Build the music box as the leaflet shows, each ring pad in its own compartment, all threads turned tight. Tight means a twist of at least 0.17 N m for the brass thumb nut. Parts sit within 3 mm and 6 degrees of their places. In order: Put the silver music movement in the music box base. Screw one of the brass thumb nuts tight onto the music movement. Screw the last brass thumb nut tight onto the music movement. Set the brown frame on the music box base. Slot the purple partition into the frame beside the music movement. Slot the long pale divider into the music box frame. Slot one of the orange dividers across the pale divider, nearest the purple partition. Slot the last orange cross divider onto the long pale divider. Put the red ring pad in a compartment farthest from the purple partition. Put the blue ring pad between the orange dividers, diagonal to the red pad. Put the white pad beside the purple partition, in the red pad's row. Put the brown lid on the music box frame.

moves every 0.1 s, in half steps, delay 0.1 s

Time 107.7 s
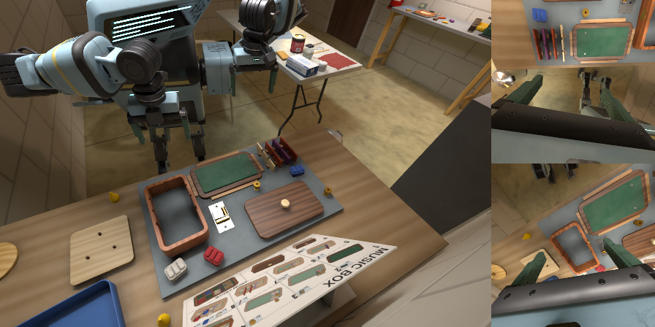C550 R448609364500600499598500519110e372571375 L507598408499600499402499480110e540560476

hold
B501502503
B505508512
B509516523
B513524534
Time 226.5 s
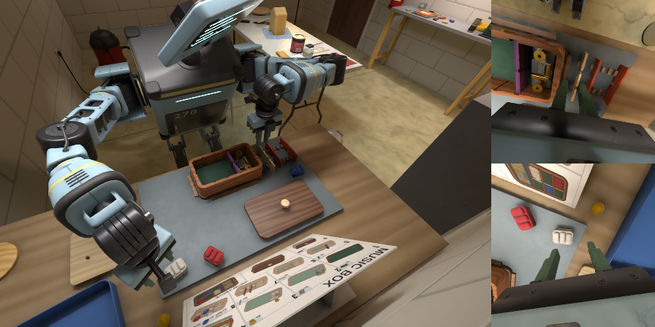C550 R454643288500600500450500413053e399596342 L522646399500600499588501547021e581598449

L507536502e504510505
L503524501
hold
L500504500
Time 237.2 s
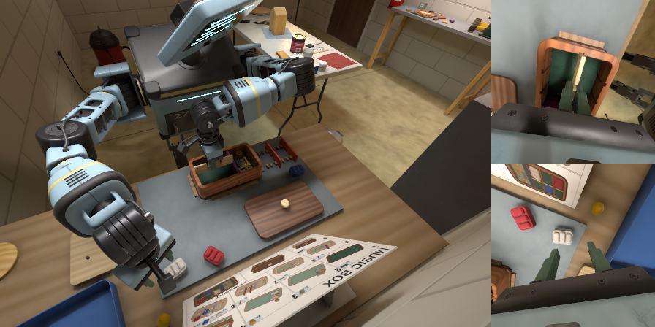C550 R454643288500600500450500413053e399596342 L476649373500600500454500589005e542585410

L500512500
L500510500
L500506500
L500504500
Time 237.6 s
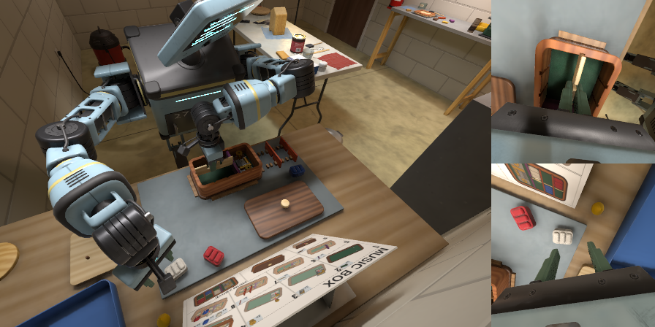C550 R454643288500600500450500413053e399596342 L476652373500600500454500589005e542586410

hold
hold
hold
L500506500
L500512500
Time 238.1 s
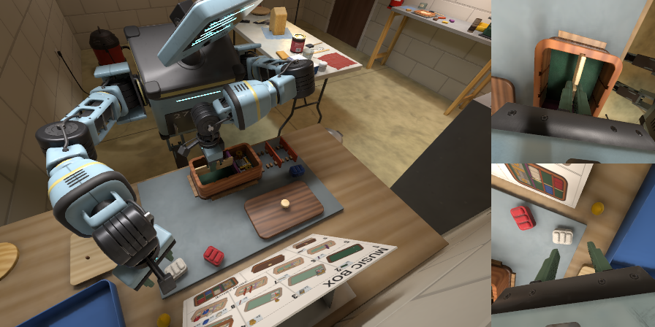C550 R454643288500600500450500413053e399596342 L476652373500600500454500589005e542587409

L500522500
L500530500
L500530500
L499524503
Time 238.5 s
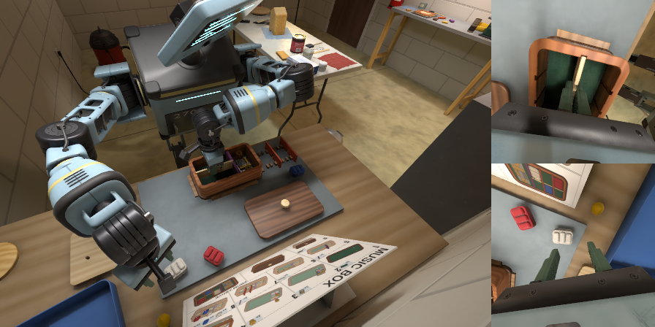C550 R454643288500600500450500413053e399596342 L476657373500600501454500589005e542589409

L501516502
L500508500e500500500
L500504500e498496501
Le498496501
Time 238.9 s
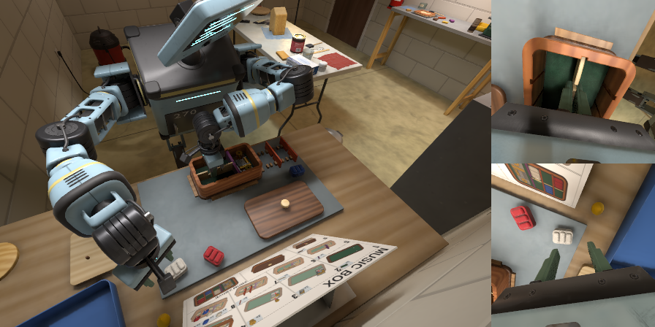C550 R454643288500600500450500413053e399596342 L476660373500600500454500589005e542590408

hold
hold
L500504500500500500512
hold
